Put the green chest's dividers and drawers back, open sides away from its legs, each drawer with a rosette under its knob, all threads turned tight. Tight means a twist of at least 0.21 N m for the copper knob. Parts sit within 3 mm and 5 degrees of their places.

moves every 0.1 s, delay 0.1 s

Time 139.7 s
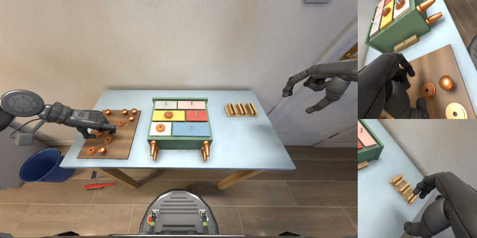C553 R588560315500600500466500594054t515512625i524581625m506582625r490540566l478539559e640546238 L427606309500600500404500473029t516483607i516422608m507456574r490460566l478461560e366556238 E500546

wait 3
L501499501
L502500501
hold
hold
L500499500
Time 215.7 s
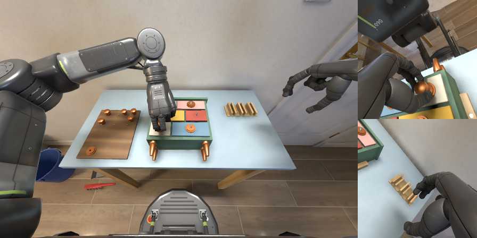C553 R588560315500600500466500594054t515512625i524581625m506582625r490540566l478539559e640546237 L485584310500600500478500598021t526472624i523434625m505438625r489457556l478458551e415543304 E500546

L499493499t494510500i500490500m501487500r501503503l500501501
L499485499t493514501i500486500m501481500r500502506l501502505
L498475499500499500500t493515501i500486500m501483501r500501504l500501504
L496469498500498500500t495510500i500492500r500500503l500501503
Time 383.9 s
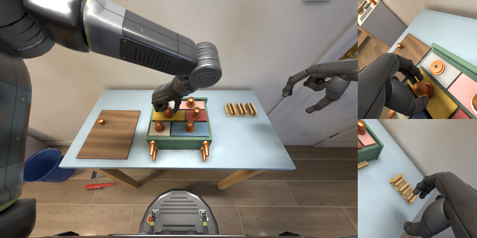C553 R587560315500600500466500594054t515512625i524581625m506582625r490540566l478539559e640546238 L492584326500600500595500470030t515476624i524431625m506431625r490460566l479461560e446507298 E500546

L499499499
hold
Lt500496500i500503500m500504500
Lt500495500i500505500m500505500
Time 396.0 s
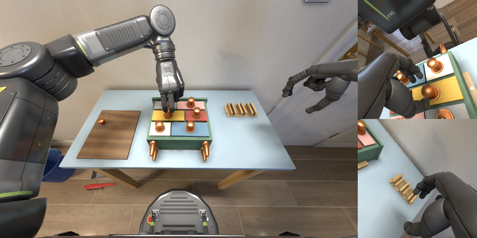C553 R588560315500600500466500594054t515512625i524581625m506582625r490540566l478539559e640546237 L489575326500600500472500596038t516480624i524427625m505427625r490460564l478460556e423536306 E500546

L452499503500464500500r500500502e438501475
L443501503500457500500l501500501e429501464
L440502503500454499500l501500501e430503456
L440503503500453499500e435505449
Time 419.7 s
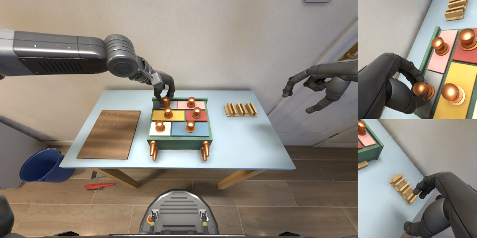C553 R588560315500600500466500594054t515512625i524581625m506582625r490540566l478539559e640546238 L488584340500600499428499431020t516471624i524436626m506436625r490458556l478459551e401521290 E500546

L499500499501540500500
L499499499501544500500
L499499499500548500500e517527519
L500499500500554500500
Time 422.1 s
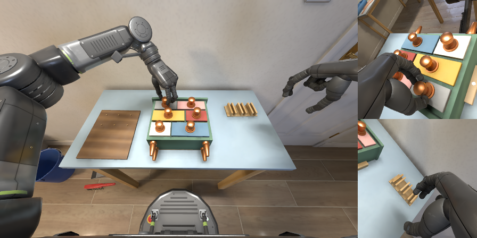C553 R588560314500600500466500594054t515512625i524581625m506582625r490540566l478539559e640546237 L488584340499600499417500555030t516476625i524431626m506432625r490458555l478458551e415540304 E500546

L500498499501446500500m500499500r500502507l501502506
Re500500500 L500498498501449499500t499499499r500500504e477466476
L499499499500454499500t499499500r500500504l500500503
L499498499500458499500l500500502e499459483
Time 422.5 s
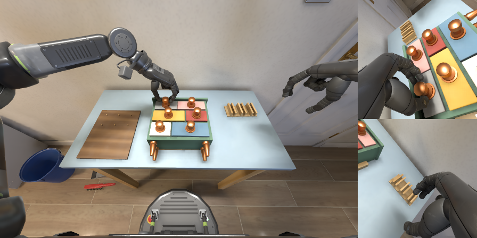C553 R588560315500600500466500594054t515512625i524581625m506582625r490540566l478539559e640546237 L488584340499600499402499480030t516476625i524431625m506431625r490459562l478461557e401531294 E500546

L499499499500461500500r500500502
L499499499501462500500r500500502
L499499499500462500500l501500501e516472495
L499499499500462500500r500501501e514489503
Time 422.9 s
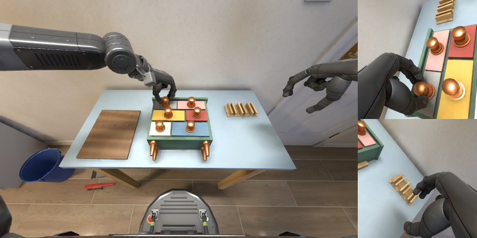C553 R588560315500600500466500594054t515512625i524581625m506582625r490540566l478539559e640546237 L488583340499600500428499431030t515475625i524431625m506431625r490459564l478461558e403515288 E500546

L499499499500458500500r500501501e515502511
L499499500500450500500
L500499500500444500500
L501498500501442500500
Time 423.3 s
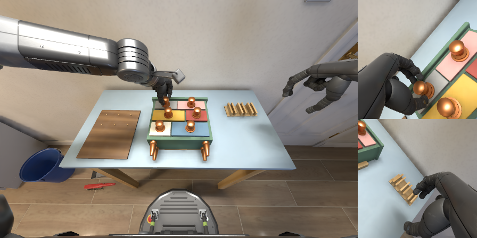C553 R588560315500600500466500594054t515512625i524581625m506582625r490540566l478539559e640546238 L488584340500600499480499402030t515475625i524431625m506431625r490460566l479461559e410512291 E500546

L500499499501442501500e556486512
L499499499500441501500
L499499499499441500500e553499510
L499500499499441500500
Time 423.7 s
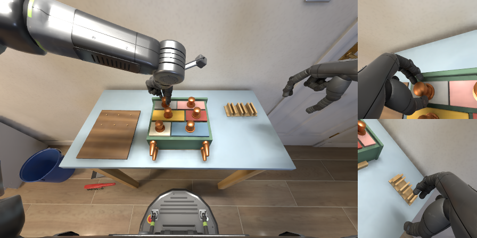C553 R588560315500600500466500594054t515512625i524581625m506582625r490540566l478539559e640546238 L487583340500600500557500418030t515475625i524431625m506431625r490460566l479461559e431507296 E500546

L499499499500452501500
L499499499500474501500
hold
hold
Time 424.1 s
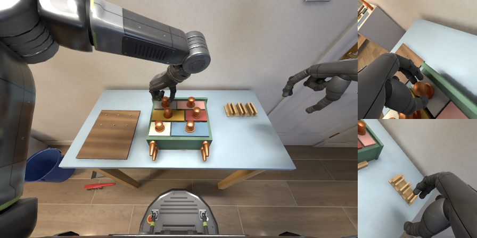C553 R587560315500600500466500594054t515512625i524581625m506582625r490540566l478539559e640546237 L487583340500600500595500468030t515475625i524431625m506431625r490460566l479461559e444510300 E500546

hold
L500499499t500497499i500502500m500502500
Lt500494499i500504500m500505500
Lt500495500i500504500
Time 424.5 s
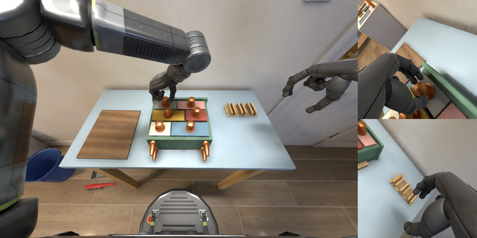C553 R588560315500600500466500594054t515512625i524581625m506582625r490540566l478539559e640546238 L487583340500600500595500469029t515475625i524431625m506431625r490460566l479461559e445510300 E500546

Lt500501500i500504500m500505500
L499499499500503499500i500505500m500499500
L499499499500508499500t500499500i499500500m500501500
L499499499500517500500t501491498i499502499m500504498r500500499
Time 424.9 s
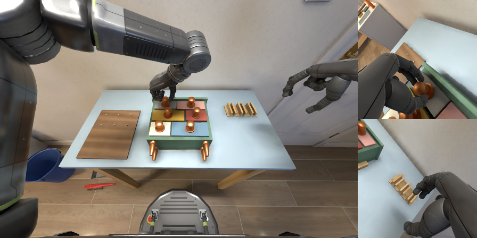C553 R588560315500600500466500594054t515512625i524581625m506582625r490540566l478539559e640546238 L488583340500600500595500468024t515474624i524436625m506435626r490460566l479461559e444510300 E500546

L499499499500528500500t501485496i499505498m499507497r500500497l500500497e484493495
L499499499500542500500t501485496i499507498l501500497
L498499499500554499500m500506498r500500497e457493489
L498499499500560499500t500487497r500500497l501499498
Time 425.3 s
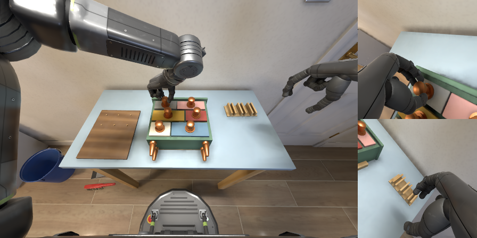C553 R588560315500600500466500594054t515512625i524581625m506582625r490540566l478539559e640546238 L488584340500600499576500435020t516471624i523436625m506435625r490460564l479461557e437508298 E500546

L498499499500561499500t500485496i499507498m500507498l500500498
L499499499500560499500t499483495i499508498m500508497r500500497l500500498e444517488
L499499499500558499500t500481494i499509497m500509496r500499497l500500498
L499499500501552499500l500499498e460520489
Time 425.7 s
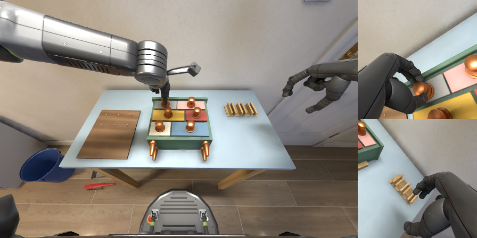C553 R588560315500600500466500594054t515512625i524581625m506582625r490540566l478539559e640546238 L488583340500600499501499400020t516471624i523436625m506435625r490460561l479460555e415511293 E500546

L499499500501545499500t500482494r500499497l500499498
L499499500500542499500m500509497l500499498
L499499500500540499500
L500499500500540499500t499487496i499505498m500506498r500499499l500499499e487540508
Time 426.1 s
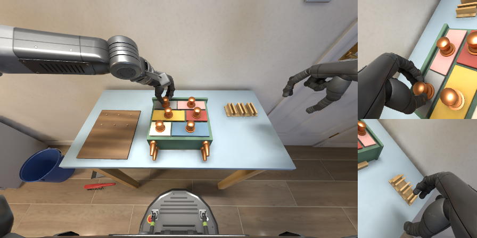C553 R588560315500600500466500594054t515512625i524581625m506582625r490540566l478539559e640546238 L488584340499600499438499422020t516471624i524436625m506436625r490459557l478459552e402519290 E500546

L500499500500540500500i499505499e492552513
L498500500500543500500t499485496i499506499m500507498r500498499
L498500500500546500500t499483495i499507498m499508497
L500499499500549500500t499481494i499509497m499509496
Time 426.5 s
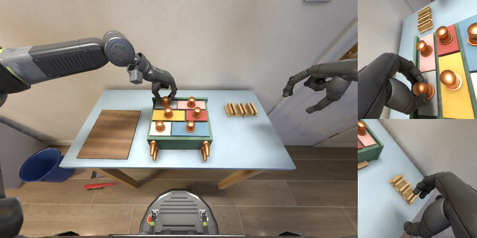C553 R588560315500600500466500594054t515512625i524581625m506582625r490540566l478539559e640546237 L488583340499600499405499468020t516471624i524436625m507436625r490458556l478458551e399536294 E500546

L500500499500555500500
L500500499500560500500e545513525
L500500499500561500500i499508498m500509497
L500499499500563500500e560500522
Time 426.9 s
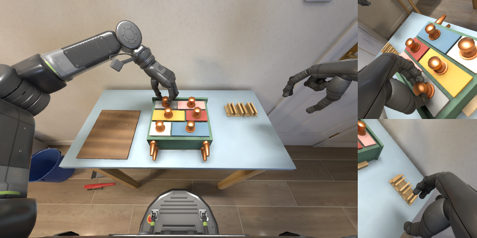C553 R588560315500600500466500594054t515512625i524581625m506582625r490540566l478539559e640546237 L488584340500600500408500540020t515471624i524437625m506436625r490457556l478458551e410545302 E500546

L500500498500563500500
L500499498500556501500e554487511
L500499498500533501500
L500499498500512502500
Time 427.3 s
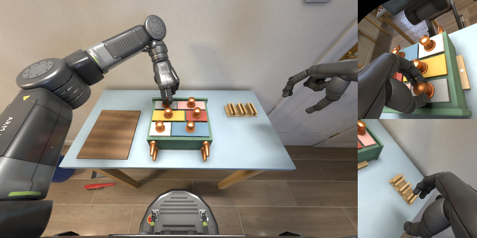C553 R588560315500600500466500594054t515512625i524581625m506582625r490540566l478539559e640546237 L488584340501600500469501595020t515471624i524437625m506436625r490457556l478458551e432544309 E500546

hold
hold
hold
Lt499489497i499505499m500505498
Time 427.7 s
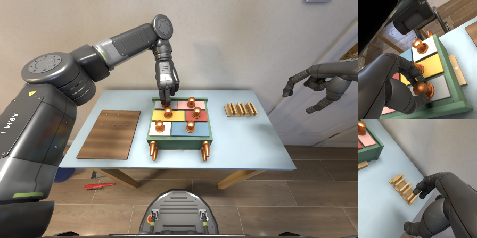C553 R588560314500600500466500594054t515512625i524581625m506582625r490540566l478539559e640546237 L488584340501600499479501598020t515471624i524437625m506436625r490457556l478458551e435542309 E500546

Lt500498500i500501500m500501500
L500499499500496500500t500501500i500499500m500499500
L500499499500489500500t500501500i500498500m500498500
L499500499500471501500t499501500i500498500m500498500e474499495
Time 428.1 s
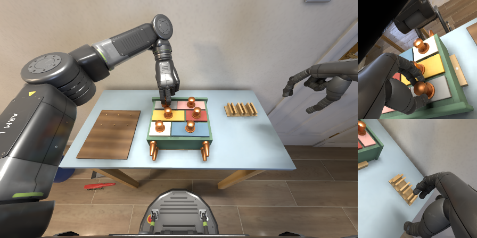C553 R588560314500600500466500594054t515512625i524581625m506582625r490540566l478539559e640546237 L488583340501600499475501597023t516473625i525435625m506435625r490457556l478458551e435542310 E500546

L498500499501454501500t500502500i500498500m500497500
L497499499500444501500i500498500e447497485
L498498498500441500500m500498500
L499498498500441500500t500501500i500498500r500502504l501502502e448491476
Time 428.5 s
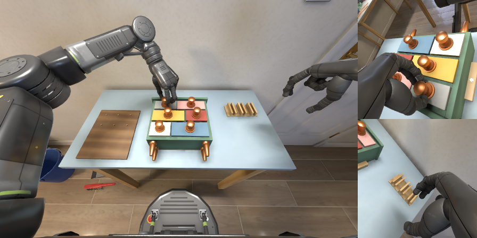C553 R588560314500600500466500594054t515512625i524581625m506582625r490540566l478539559e640546237 L488584340499600499422500563028t516475625i525433625m506432625r490457556l478458551e420542306 E500546

L499499499501442500500i499499500r500501504l501502503
L499498500501445500500i499499500r500502507l501502506e464478475
L499498499501448499500e476467477
L499499498501454499500r499500503l500501503
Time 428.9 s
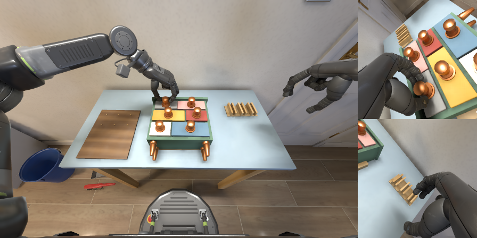C553 R588560314500600500466500594054t515512625i524581625m506582625r490540566l478539559e640546237 L488584340499600499401499489029t516476625i524431625m506431625r490459562l479461556e402536296 E500546

L499499498500458499500r500500502l500500502
L499499499500460499500r500500502l500500502
L499498500500461500500e513464492
L500498499500461500500r500500502e516474498
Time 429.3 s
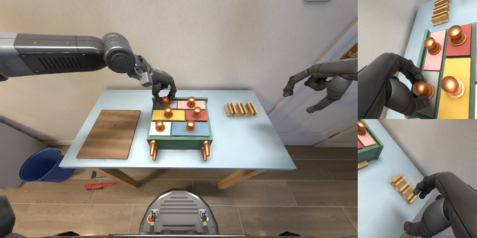C553 R588560314500600500466500594054t515512625i524581625m506582625r490540566l478539559e640546237 L488584340500600500424500435030t515476625i524431625m506431625r490459565l479461559e400523290 E500546

L500499499500461500500e514493506
L499500499500456500500e517505514
L499499500500448500500
L499498501500443500500
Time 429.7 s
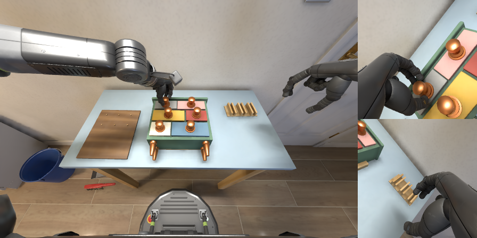C553 R588560315500600500466500594054t515512625i524581625m506582625r490540566l478539559e640546238 L488584340500600499473499404030t515476625i524431625m506431625r490459566l479461559e405518291 E500546

L500499500500441501500e554484516
L500499499500440501500
L499499499500441501500e555493512
L498499499500441501500e553496509
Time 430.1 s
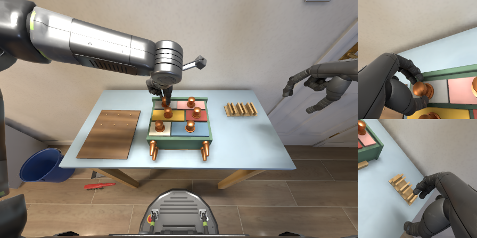C553 R588560315500600500466500594054t515512625i524581625m506582625r490540566l478539559e640546237 L488584340500600500552500415030t515476625i524431625m506431625r490459566l479461559e424513298 E500546

L498499499500441501500e549500507
L500499498500456500500
L500499498499478500500
hold
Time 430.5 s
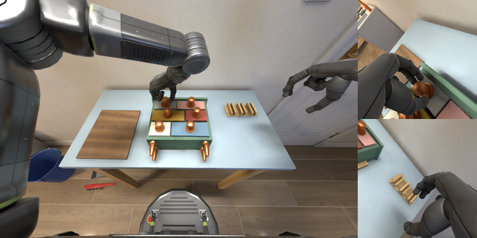C553 R588560315500600500466500594054t515512625i524581625m506582625r490540566l478539559e639546237 L487584340500600500595500468030t515476625i524431625m506431625r490459566l479461559e442513301 E500546

hold
hold
Lt500496500i500503500m500504500
Lt500495500i500505500m500505500
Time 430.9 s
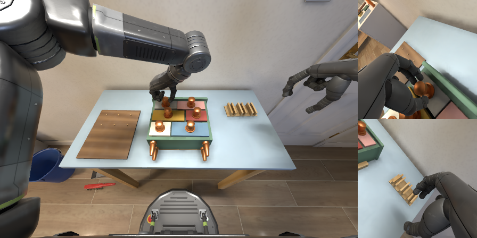C553 R588560315500600500466500594054t515512625i524581625m506582625r490540566l478539559e640546238 L488584340500600499595500469029t515476625i524431625m506431625r490459566l479461559e443513302 E500546

L499499500t499495500i500505500m500505500
L499499500501501500500t499495500
L499499499501504500500t501487496i499506498m500506497r500500499
L499499499500508500500t503474490i498512496m500512494r500500497l500500498
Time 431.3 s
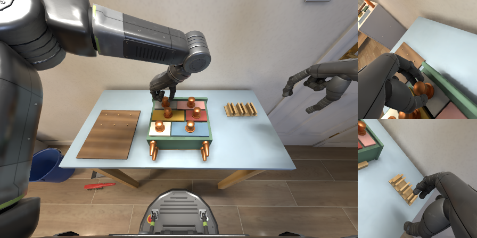C553 R588560315500600500466500594054t515512625i524581625m506582625r490540566l478539559e640546238 L488584340500600500595500468022t515472625i524435626m506435626r490459566l479461559e443513302 E500546

L499499499500517500500t504464484i498518494m499517492l501500497
L499499499500528499500t504466485i498518494r500500497e483493495
L498499499500542499500t504466485i497519493m500517492r500500497l501499497
L498499499500553499500r500500497
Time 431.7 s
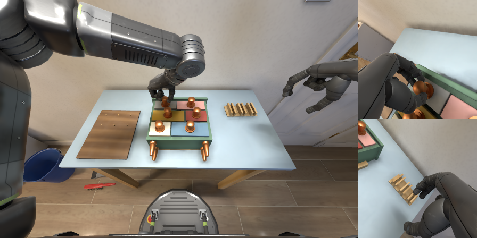C553 R588560315500600500466500594054t515512625i524581625m506582625r490540566l478539559e640546238 L488584340500600499581500442018t516469624i525436625m505436625r490459563l479461556e439512301 E500546

L498499499500559500500r500500497l500500498e448503489
L499500500500560500500t503466484r500500497l500500498e448507487
L499500500500559500500
L499499499500557499500r500499497l500499498e450520486
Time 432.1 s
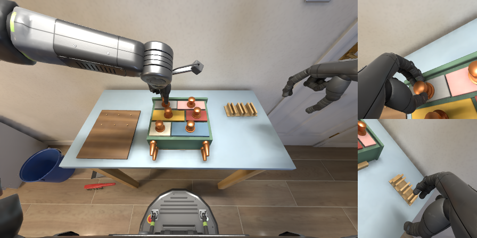C553 R588560315500600500466500594054t515512625i524581625m506582625r490540566l478539559e640546238 L488584340499600499512499401018t517470624i524436625m506436625r490459559l479460553e420512296 E500546

L499500499500552499500e462515486
L500499500500547499500
L500499500500543499500t502466485m499516493r499499499l500499499
L500499500500542499500
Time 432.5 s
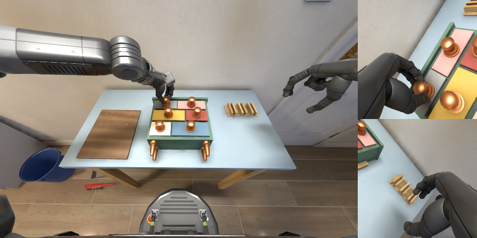C553 R588560315500600500466500594054t515512625i524581625m506582625r490540566l478539559e640546237 L488583340500600499445499417018t517470624i524436625m506437625r491459557l479459552e404519290 E500546

L500500500500541500500e487533505
L500500500501541500500e494545511
L499500500500543500500
L499500499500546500500
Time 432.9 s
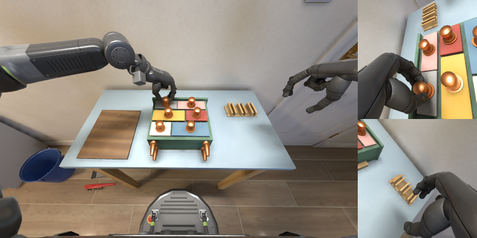C553 R588560315500600500466500594054t515512625i524581625m506582625r490540566l478539559e640546238 L488584340500600500408500461018t517470624i524436625m505437625r490458556l478458551e398532292 E500546

L500499499500549500500
L500499499500552500500
L500499499500551500500e538511522
L500499498500545500500t500466485r500499499
